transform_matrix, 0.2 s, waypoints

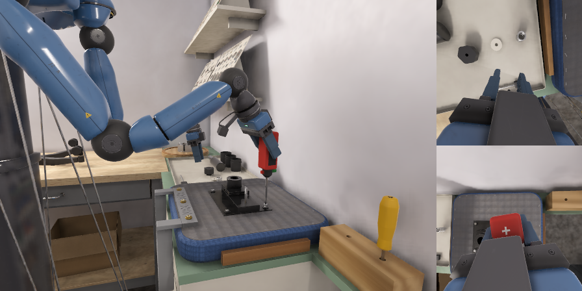R 659 -43 232, 50 22 -84, 40 -92 0, 46. L 437 358 117, 21 -4 -98, -20 -98 0, 39. Base. Camera 491 -733 368, 3 98 -17, 100 -3 1
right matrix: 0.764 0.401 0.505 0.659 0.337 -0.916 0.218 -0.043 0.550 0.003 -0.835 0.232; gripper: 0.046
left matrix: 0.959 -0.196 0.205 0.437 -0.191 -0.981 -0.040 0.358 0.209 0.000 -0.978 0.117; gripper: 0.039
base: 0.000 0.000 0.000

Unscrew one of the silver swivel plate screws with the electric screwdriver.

right matrix: 0.768 0.402 0.499 0.632 0.338 -0.916 0.216 -0.059 0.544 0.003 -0.839 0.265; gripper: 0.036
left matrix: 0.960 -0.191 0.205 0.437 -0.187 -0.982 -0.039 0.358 0.209 -0.001 -0.978 0.117
